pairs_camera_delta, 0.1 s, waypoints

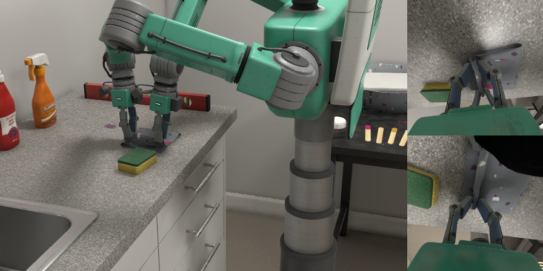R -120 3 1764, -11 91 39, 39 -32 86, 13. L -208 -9 1796, 9 95 31, 38 -32 87, 13. Base. Camera 1628, -2 -92 -39

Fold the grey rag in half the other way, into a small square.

R: position x=-2 y=-1 z=-7 rotation rx=-0.1 ry=-0.7 rz=-0.3 grip=+11 | L: position x=-2 y=-1 z=-7 rotation rx=+0.0 ry=-0.7 rz=-0.2 grip=+11 | base forward=+1 left=+0 turn_left=+0.0
